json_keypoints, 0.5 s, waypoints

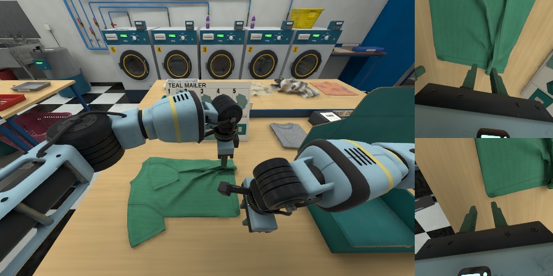R 340 -111 82, 10 7 -99, 100 0 10, 33. L 517 -60 110, 0 -5 -100, 100 -1 0, 30. Base. Head 0 42. Camera 190 0 514, 74 0 -67, 0 -100 0
{"right": {"points": [328.3, -119.8, 200.9, 313.9, -110.8, 79.2, 366.3, -111.0, 84.4]}, "left": {"points": [517.1, -54.2, 230.1, 541.9, -60.1, 110.2, 492.3, -59.8, 110.2]}, "base": [0.0, 0.0, 0.000], "head": [-0.001, 0.734]}

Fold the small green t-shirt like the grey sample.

{"right": {"points": [347.2, -108.7, 191.7, 328.8, -102.4, 70.4, 381.4, -102.4, 73.9]}, "left": {"points": [430.7, 56.5, 229.5, 452.1, 55.2, 108.8, 402.6, 55.4, 110.2]}, "base": [0.0, 0.2, 0.000]}
